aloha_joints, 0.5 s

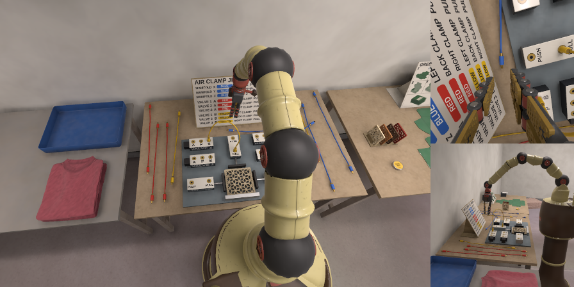R joints 13 46 26 64 5 44 -83, 725 -143 193, 1 5 -100, -92 39 1, 28. Torso joints 425. Base. Camera 46 170 1101, 49 -15 -86, -29 -96 0
[0.226, 0.803, 0.447, 1.126, 0.080, 0.763, -1.448, 0.21, 0.425, 0.000, 0.000, 0.000]

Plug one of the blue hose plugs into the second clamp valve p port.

[0.258, 0.947, 0.485, 1.048, 0.235, 0.649, -1.628, 0.21, 0.426, 0.000, 0.000, 0.000]
